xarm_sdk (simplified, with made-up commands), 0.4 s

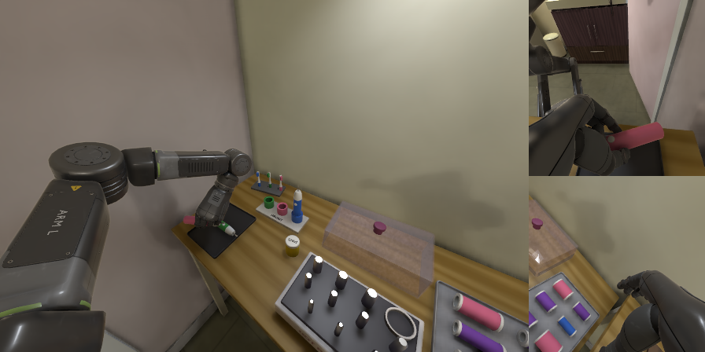R 380 -374 258, 0 0 -100, 100 0 0, 96, tips 15 -12 123, 21 106 124, 4 106 125, -13 107 122, -28 104 102. L 426 402 86, -2 48 -88, 98 16 7, 10, tips 15 -29 124, 15 -62 126, 6 -44 65, -10 -41 58, -21 -41 52. Base. Head 24 25. Camera 163 37 501, 74 38 -55, 41 -91 -7
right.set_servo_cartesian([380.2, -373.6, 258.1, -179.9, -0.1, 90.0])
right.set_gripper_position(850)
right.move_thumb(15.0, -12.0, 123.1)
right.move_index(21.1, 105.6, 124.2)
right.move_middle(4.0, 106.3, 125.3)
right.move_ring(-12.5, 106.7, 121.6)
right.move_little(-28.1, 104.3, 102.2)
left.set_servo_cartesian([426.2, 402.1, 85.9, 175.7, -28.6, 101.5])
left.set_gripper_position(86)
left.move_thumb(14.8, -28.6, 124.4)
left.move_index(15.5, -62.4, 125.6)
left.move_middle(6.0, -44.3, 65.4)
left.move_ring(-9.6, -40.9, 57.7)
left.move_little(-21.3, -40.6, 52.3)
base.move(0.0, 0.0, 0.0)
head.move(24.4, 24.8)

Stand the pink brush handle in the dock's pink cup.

right.set_servo_cartesian([380.4, -373.3, 257.8, -179.9, -0.1, 90.0])
left.set_servo_cartesian([446.0, 372.9, 123.5, 170.3, -13.0, 112.2])
left.set_gripper_position(0)
left.move_thumb(16.9, -46.8, 118.6)
left.move_index(18.5, -44.3, 118.9)
left.move_middle(6.0, -45.4, 62.5)
left.move_ring(-10.2, -43.5, 55.7)
left.move_little(-21.5, -41.8, 50.5)
base.move(-0.1, -0.1, 0.0)
